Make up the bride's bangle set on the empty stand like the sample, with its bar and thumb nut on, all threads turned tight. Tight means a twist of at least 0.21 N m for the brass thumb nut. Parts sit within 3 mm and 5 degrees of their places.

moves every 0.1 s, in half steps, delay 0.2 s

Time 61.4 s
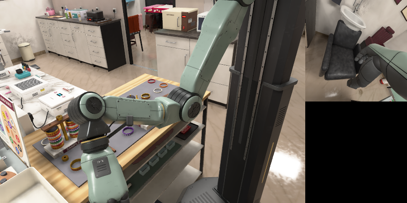C531 R470625329499600499535500406077t520508649i528604650m505604650r484605645e520599405

B500500481
B500500476
R500498503 B500500472
B500500467
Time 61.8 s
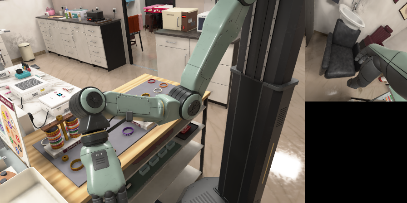C531 R467625333498600499532500405077t520508649i528604650m505604650r484605645e518599408

B500500463
B500500459
R497502500 B500500454
B500500450
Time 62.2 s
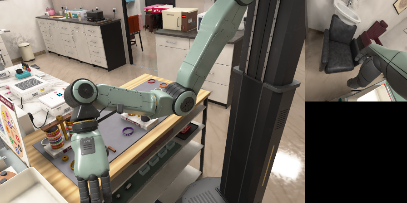C531 R456624346498600499522499402077t520508649i528604650m505604650r484605645e515599414

B500500447
B500500444
B500500441
B500500438
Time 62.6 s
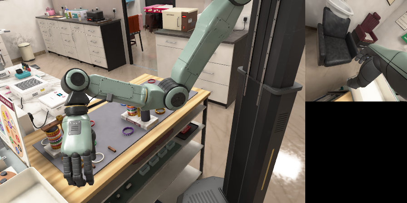C531 R442625366498600499507499400077t520508649i528604650m505604650r484605645e510599425

R499500501 B500500436
B500500434
B500500433
B500500432
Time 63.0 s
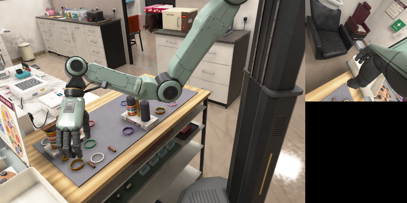C531 R428625394498600500488499401077t520508649i528604650m505604650r484605645e506599439

B500500431
B500500430
B500500430
B500500431
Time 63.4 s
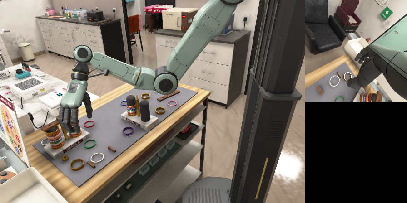C531 R420625428498600500468499405077t520508649i528604650m505604650r484605645e506599456

B500500431
B500500432
B500500434
B500500437
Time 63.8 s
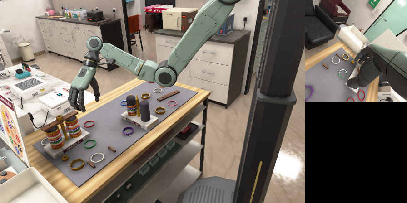C531 R419625464498600500448499414077t520508649i528604650m505604650r484605645e509599472

B500500438
B500500441
B500500444
B500500447
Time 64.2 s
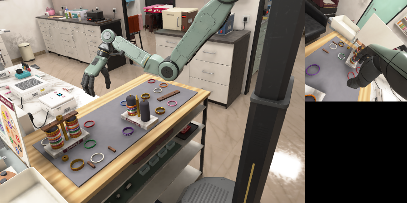C531 R425625496498600501432499426077t520508649i528604650m505604650r484605645e515599487

B500500450
R500500497 B500500454
B500500458
B500500463
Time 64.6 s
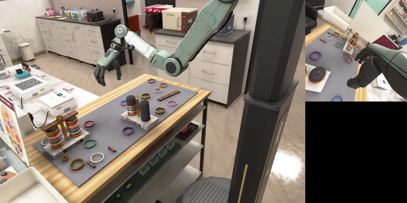C531 R435625521498600501421499438077t520508649i528604650m505604650r484605645e522599497

B500500467
B500500472
B500500476
B500500482
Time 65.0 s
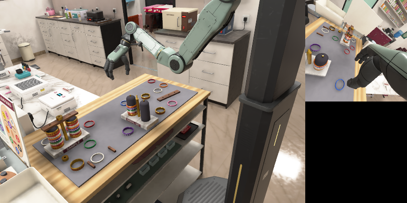C531 R444625538498600501415499448077t520508649i528604650m505604650r484605645e528599504

R499500499 B500500486
B500500492
R499500499
hold
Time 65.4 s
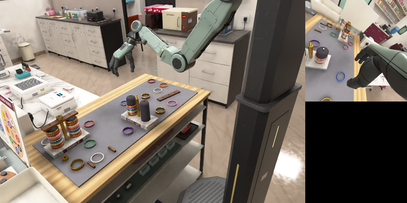C531 R449625546498600501412499453077t520508649i528604650m505604650r484605645e531599507

hold
hold
hold
R500496500
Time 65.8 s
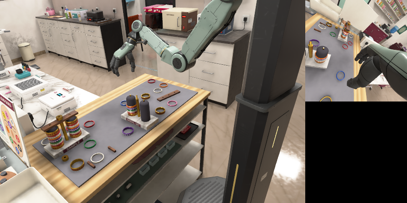C531 R450625547498600502411499454077t520508649i528604650m505604650r484605645e531599508

R500482500e500482500
R500468500e500466500
R500464500e501462499
R501474499e501472499
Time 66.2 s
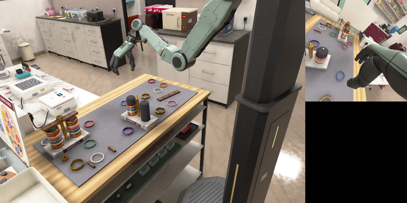C531 R449622547498600502411499454077t520508649i528604650m505604650r484605645e531598508

R500488500
hold
hold
R500498500
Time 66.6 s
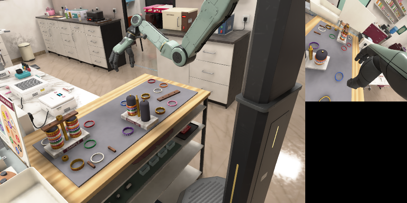C531 R450617547498600502411499454077t520508649i528604650m505604650r484605645e531592508

hold
R503500500
R513510510
R526522519500498500500
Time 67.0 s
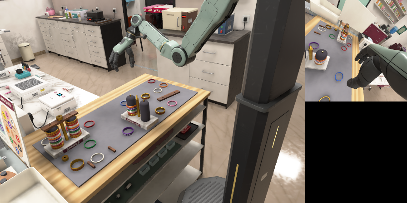C531 R450617547498600502411499454077t520508649i528604650m505604650r484605645e531592508

R546538536500496500500
R565552548499494499500
R574560556
R574562556500496500500
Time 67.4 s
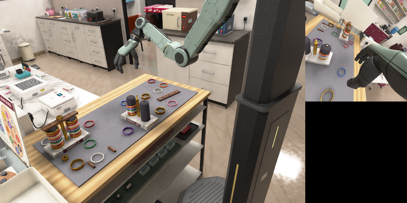C531 R457624552499600502412499452077t520508649i528604650m505604650r484605645e534593508

R574564553500494500500
R572566552
R571566553501496499500
R569570552501494499500
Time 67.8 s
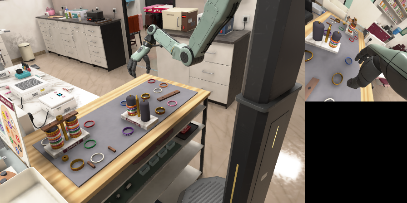C531 R474638564498600500414499449077t520508649i528604650m505604650r484605645e542594512

R565574548
R559578545500496497500
R549578538500496497500
R539576529501496499500
